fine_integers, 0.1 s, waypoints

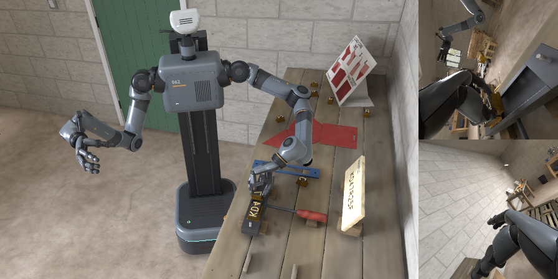R 560 -312 354, 29 94 -16, 95 -27 14, 96, tips 17 -13 122, 29 106 123, 6 107 125, -18 107 121. L 571 225 102, 51 -23 -83, 27 96 -10, 16, tips 17 -24 124, 25 -69 125, 6 -45 63, -14 -42 57. Base. Camera 1477 57 1056, -80 0 -60, 6 100 -8
55982,-31170,35434,-15089,-12790,-14170,9600,1683,-1270,12193,2905,10595,12350,560,10699,12462,-1797,10678,12108,57108,22498,10216,3115,25450,-2316,1588,1688,-2438,12357,2548,-6853,12464,560,-4498,6319,-1351,-4238,5684,0,0,0

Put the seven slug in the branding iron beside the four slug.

55949,-31145,35452,-15084,-12794,-14172,9600,1682,-1267,12194,2905,10594,12350,560,10697,12462,-1797,10676,12109,57667,22660,9710,3190,25435,-2336,133,1817,-3933,11962,2448,-5441,12043,560,-4402,6401,-1327,-4158,5729,0,1,-3
